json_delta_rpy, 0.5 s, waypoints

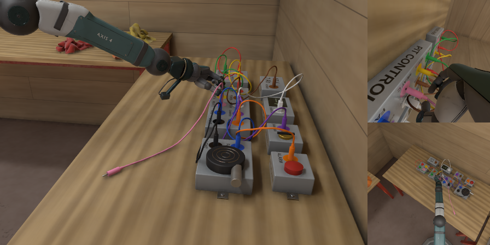R 621 -663 90, 3 -88 -47, 100 3 1, 10, tips 17 29 106, 18 65 108, 6 43 74. Base. Camera -334 -837 481, 84 27 -46, 31 -95 0

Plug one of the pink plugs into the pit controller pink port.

{"arm": {"position": {"x": 0.0, "y": -0.2, "z": -0.2}, "rotation": {"roll": -0.1, "pitch": 0.1, "yaw": -0.2}, "grip": 0.01, "thumb": {"thumb_x": 1.0, "thumb_y": 4.9, "thumb_z": 0.0}, "index": {"index_x": 1.1, "index_y": -8.4, "index_z": 0.2}, "middle": {"middle_x": 0.0, "middle_y": 0.1, "middle_z": 0.2}}}
